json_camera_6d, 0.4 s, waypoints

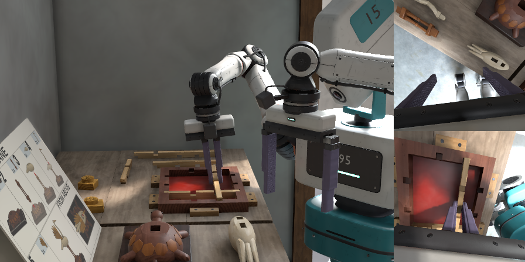R 50 128 1701, 12 96 24, 99 -12 1, 13. L 190 122 1202, 0 97 24, -67 -17 72, 128. Base. Camera 1342, -1 -97 -24
{"right": {"position": [0.050, 0.128, 1.701], "rotation": [-0.036, -0.234, 0.972, 0.992, -0.125, 0.007], "gripper": 0.013}, "left": {"position": [0.190, 0.122, 1.202], "rotation": [-0.741, 0.163, -0.652, -0.672, -0.173, 0.720], "gripper": 0.128}, "base": [0.000, 0.000, 0.000]}

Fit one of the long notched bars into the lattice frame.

{"right": {"position": [0.044, 0.130, 1.702], "rotation": [-0.034, -0.228, 0.973, 0.990, -0.142, 0.001], "gripper": 0.000}, "left": {"position": [0.190, 0.122, 1.201], "rotation": [-0.741, 0.164, -0.652, -0.672, -0.173, 0.720], "gripper": 0.128}, "base": [0.000, 0.000, 0.000]}
